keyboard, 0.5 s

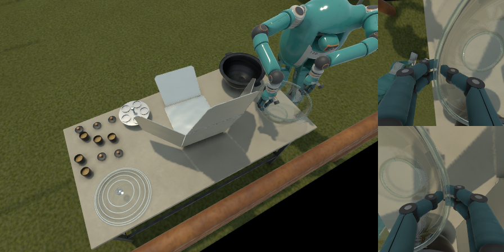R 451 1005 747, 3 100 -6, -93 0 -38, 0, tips 0 -3 143, 12 12 147, -12 11 146. L 723 1006 859, 2 100 -5, -92 0 -38, 0, tips 0 5 144, 12 -9 146, -12 -9 146. Base. Camera 1185, 0 85 52, 100 0 0

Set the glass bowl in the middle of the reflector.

R> d34 r64 w60 e17 thumb 0 -1 1 middle 0 -1 -1 L> d55 r64 s29 e17 middle 0 2 0
